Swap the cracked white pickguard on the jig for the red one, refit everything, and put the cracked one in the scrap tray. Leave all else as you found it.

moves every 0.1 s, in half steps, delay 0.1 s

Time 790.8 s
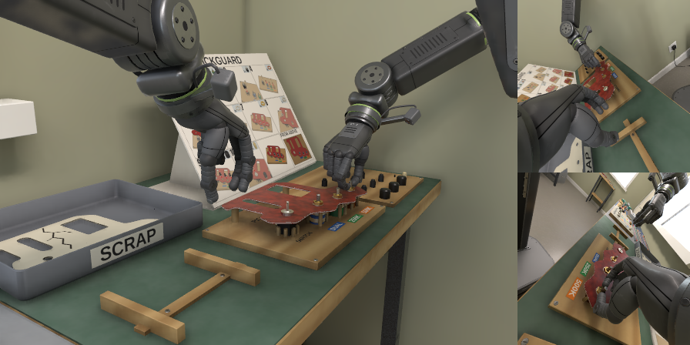C516 R541564443496600497430495429004t514527590i516551591m505536559r492534552l482533548e619482453 L492545382500600500449500414040t513487604i520434605m506435605r492466556l482467550e458479295

R502498498498484502500t500498500i499501500
R500496496500424502500t500497500i500502500
R498498496500382500500t500499500e426548494
R498498496500362502500
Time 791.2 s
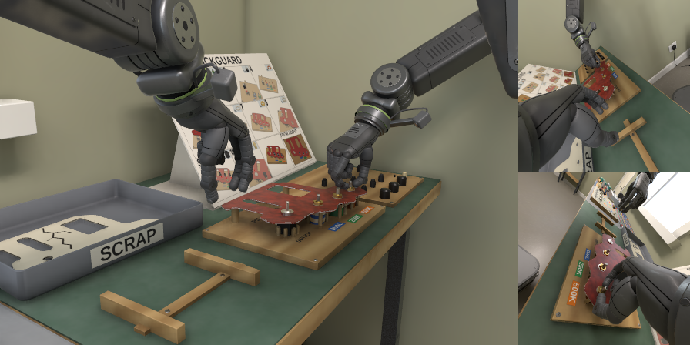C516 R541564443495600496423494437006t514525590i515552591m505536560r492534554l482533549e622482453 L492545382500600500449500414040t513487604i520434605m506435605r492466556l482467550e458479295

R500498496498356500500t500499500i499502500m500500501e373528485
R501498494498360500500t501502501i500498501m500500503r500500502l500500501e363514480
R500496496498396500500t500501500i500499500m500500502
R500496498500446500500t501504499i501496498m500501500r500501500l501500500
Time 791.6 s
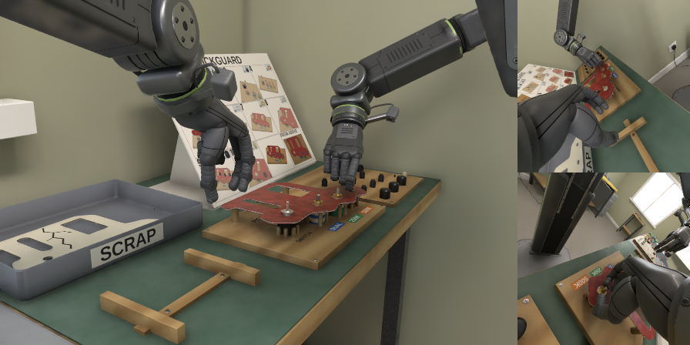C516 R541564443498600494485493401007t514525590i515553591m505536561r492534554l482533549e606488452 L492545382500600500449500414040t513487604i520434605m506435605r492466556l482467550e458479295

R502496500500518498500t500503500i500498500m500500501r500500501l500500501e508494503
R504496502500578498500t500502499i500497499m499500500r499500500l501500500
R504496500500618500500t501505498i501495498m500500498r500500498l500500498e607484517
R504496500500638502500t501504498m500500497
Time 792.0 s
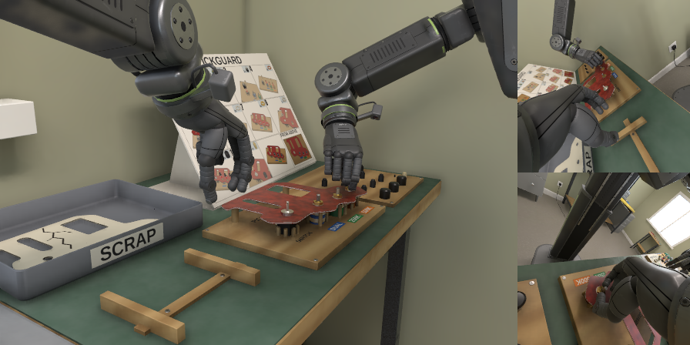C516 R541564443499600493494493400004t514527590i515550591m505536562r492534555l482533550e602487451 L492545382500600500448500414040t513487604i520434605m506435605r492466556l482467550e458479295

R504498500500646502500t501505498i501494498e614468510
R504498500498642502500i501495498r500500499l500500499
R504498500498606504500t500501499i500498499r499500500l501500500
R504498500496556504500t500499500i500501500m500500501r500500501l500500501
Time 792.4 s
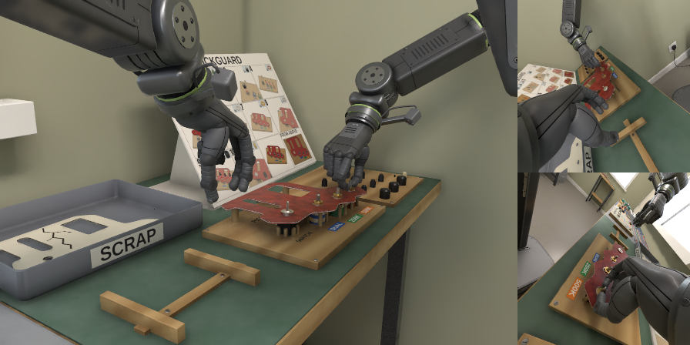C516 R541564443496600497430495429003t514528590i516550591m505536559r492534553l482533548e619483453 L492545382500600500449500414040t513487604i520434605m506435605r492466556l482467550e458479295

R502498498498484502500t500498500e494512499
R500498496500424500500t500497501i500502500
R498498496500382500500t500498500e420540496
R498498496500362502500
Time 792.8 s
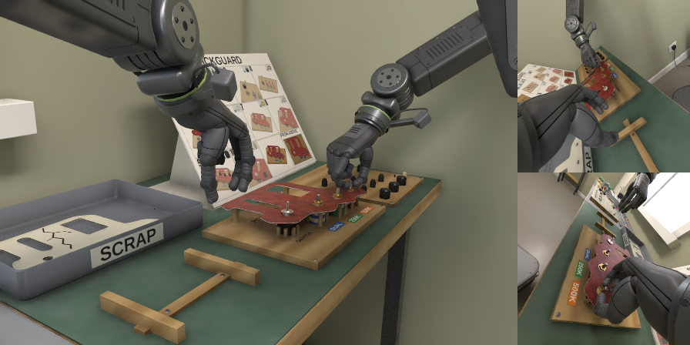C516 R541564443495600496423494437005t514526590i515552591m505536560r492534554l482533548e621482453 L492545382500600500449500414040t513487604i520434605m506435605r492466556l482467550e458479295

R498498496498356502500i499502500m500500501r500500501e373528485
R500498496498360500500t500502501i499498501m500500502r500500502l500500502e366514478
R500496496498396500500t501501501i500499500r500500501
R502496498500446498500t501504499i501496498m500501500r500500499l501500500
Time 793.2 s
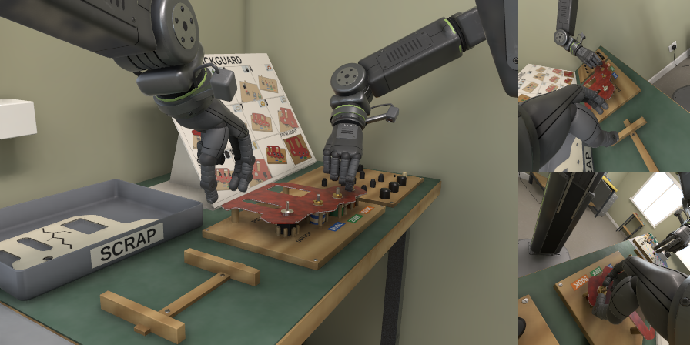C516 R541565443498600494485493401007t514525590i515553592m505536561r492534555l482533549e605487452 L492545382500600500449500414040t513487604i520434605m506435605r492466556l482467550e458479295

R502496498500518498500t501507497i502492496m500500497r500500497l501500498e508494503
R504498500500578498500t501509496i502492496
R504496500500618500500i501493497m500500497r500500498l500500498e605482519
R504498500500638500500i501492496m500500497r500500498l500500498
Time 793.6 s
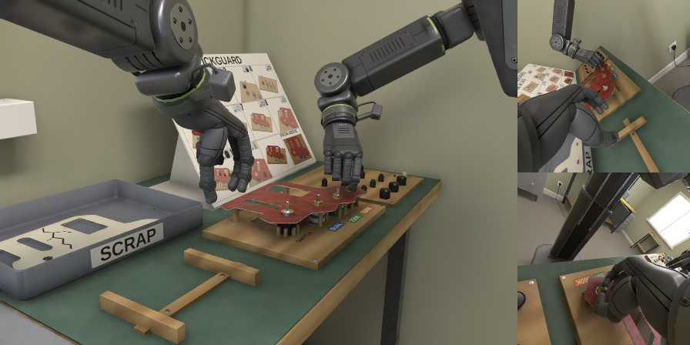C516 R541564442499600493494493400003t515527590i516550591m505537559r492534553l483533548e602486451 L492545382500600500449500414040t513487604i520434605m506435605r492466556l482467550e458479295

R506498501500646502500r500500498e618464510
R506500501498642502500t501506497i501494497e598468504
R506498501498606504500t500502499i500498499m500500501r500500501
R504500500t501499500i500501500l500500501
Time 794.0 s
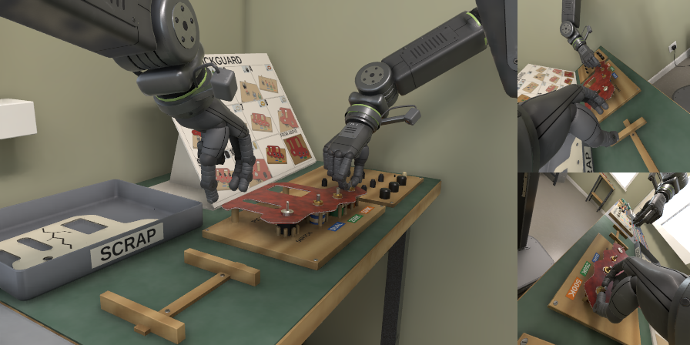C516 R541564443496600497429495429003t515528590i516551591m505537556r492534551l482533546e619482453 L492545382500600500449500414040t513487604i520434605m506435605r492466556l482467550e458479295

R502500498498528504500t501498500
Rt501497500i500502500
Rt500497500i500503500
R502498498t499497500i499504500m500500501r500500501l500500501
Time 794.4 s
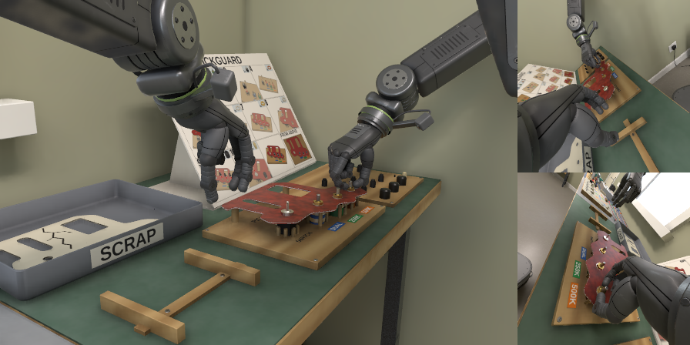C516 R541564443494600497413493451006t515526590i516552591m505537558r492534552l482533547e623480453 L492545382500600500449500414040t513487604i520434605m506435605r492466556l482467550e458479295

Rm500500503r500500502
Rt500498501m500500504l500500501
R502498500500496500500t500500501m500500504r499500502l500500502
R500498498500480500500i499500501m500500502
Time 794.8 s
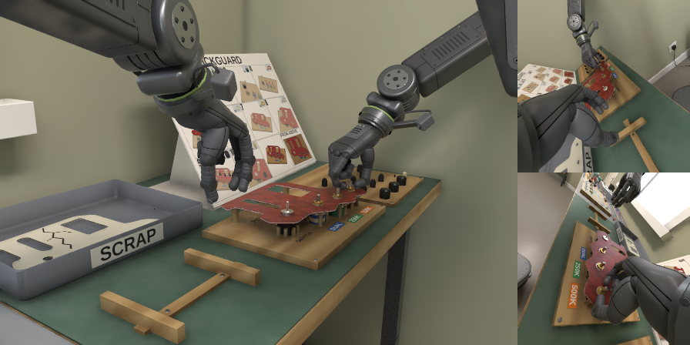C516 R541564443493600497413493451010t514523590i515556591m505536560r492534554l482533548e624480453 L492545382500600500449500414040t513487604i520434605m506435605r492466556l482467550e458479295

R500498498500460500500r500500501
R500498496500444500500
R500498498500440500500t500503500i500497500
R500498498500454500500t500505500i501494500
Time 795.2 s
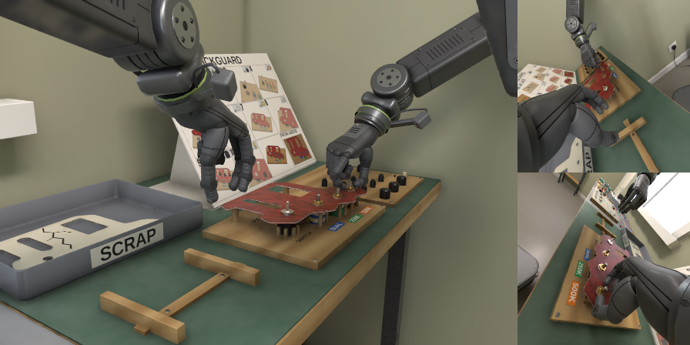C516 R541564443494600496422493438010t514523591i514556592m505536562r492534555l482533550e622483453 L492545382500600500449500414040t513487604i520434605m506435605r492466556l482467550e458479295

Rt500504500
Ri501494500
R502500498500496500500t500501500i501494500
R502500498t500499499i500498498
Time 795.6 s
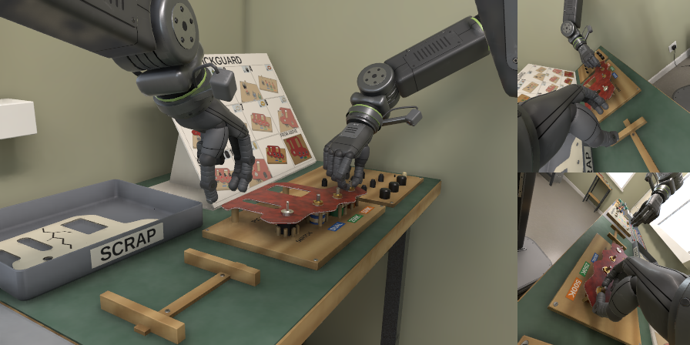C516 R541564443495600495435493424004t515527591i515551592m505536562r492534555l482533550e619485453 L492545382500600500449500414040t513487604i520434605m506435605r492466556l482467550e458479295

Rt500502498i500496497m500500498r500500499l500500499
Rr500500498l500500498e506518497
Rt501505498i501494498m500500497e517538492
Rt501506498r500500498l501500498e524558486
